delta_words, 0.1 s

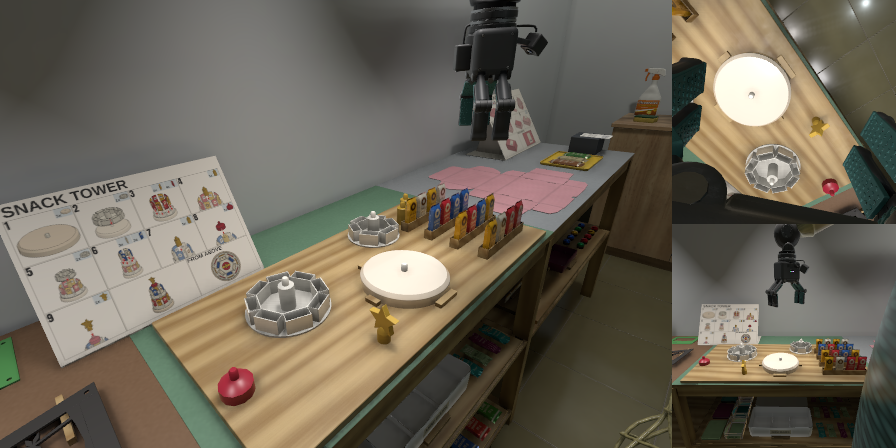R 228 123 594, 0 100 0, -16 0 -99, 112. Base. Camera 1246, -2 42 91, 100 5 0

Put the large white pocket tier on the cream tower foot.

R right 1 away 2 tipaway 0 B502500508
